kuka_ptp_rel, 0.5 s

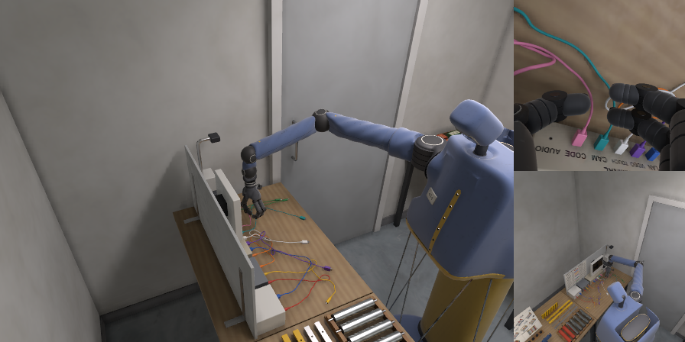R joints 86 58 -99 78 -74 12 -18, 805 -539 70, -1 21 -98, -61 77 17, 19, tips 0 -21 158, 15 20 159, -15 20 159. Torso joints 743. Base. Camera 1004 971 1389, -12 -82 -56, -99 17 -3

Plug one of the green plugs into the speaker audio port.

PTP_REL {A1 6.82, A2 0.57, A3 -12.48, A4 1.46, A5 0.46, A6 2.22, A7 -33.56}
GRIP(20.3)
SET_torso({t1 11.6})
SET_base({forward 0.0, left 0.0, turn_left -0.05})
